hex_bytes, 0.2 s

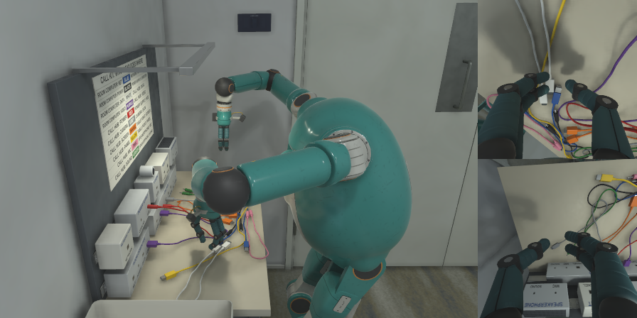R -65 499 1370, -4 100 1, -1 1 -100, 23, tips 0 -20 146, 12 19 146, -12 19 147. L -100 640 922, 0 100 0, -82 0 57, 24, tips 0 21 146, 12 -20 147, -12 -20 147. Base. Camera 682, 0 38 93, 100 1 0

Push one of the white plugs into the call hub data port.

800800800800800800D268008008008008008008008008007A78288A67FF83A80BCFE800800800800800800800800800800800800
